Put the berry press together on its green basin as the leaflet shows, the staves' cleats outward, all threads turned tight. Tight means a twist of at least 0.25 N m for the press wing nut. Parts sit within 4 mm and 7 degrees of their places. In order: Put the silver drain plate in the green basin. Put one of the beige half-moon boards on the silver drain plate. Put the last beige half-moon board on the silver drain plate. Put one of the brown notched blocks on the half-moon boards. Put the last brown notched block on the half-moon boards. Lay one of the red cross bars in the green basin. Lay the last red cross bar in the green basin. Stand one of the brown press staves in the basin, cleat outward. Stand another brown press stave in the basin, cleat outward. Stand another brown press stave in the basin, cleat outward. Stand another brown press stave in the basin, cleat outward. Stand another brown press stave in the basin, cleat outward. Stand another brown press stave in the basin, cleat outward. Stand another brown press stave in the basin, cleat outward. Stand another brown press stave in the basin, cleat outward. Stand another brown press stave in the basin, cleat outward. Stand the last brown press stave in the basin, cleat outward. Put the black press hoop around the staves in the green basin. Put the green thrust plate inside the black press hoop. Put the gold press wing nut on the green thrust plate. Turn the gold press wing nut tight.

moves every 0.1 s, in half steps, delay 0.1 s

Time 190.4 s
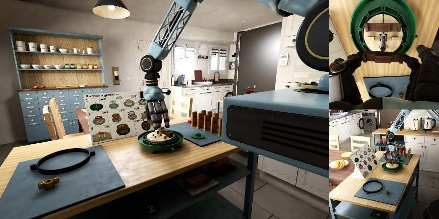C512 R487558454501600500543499410103t500434676i530594676m500560678r470603673e551401413

R501530498500494500500
R502520501
R500518500
R500518500
R499516502
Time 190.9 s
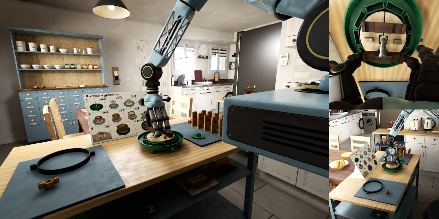C512 R487566454500600499547499412103t500434676i530594676m500560678r470603673e549406418

R500510500
hold
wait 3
R502500501
R504500502502502501500
R504502505
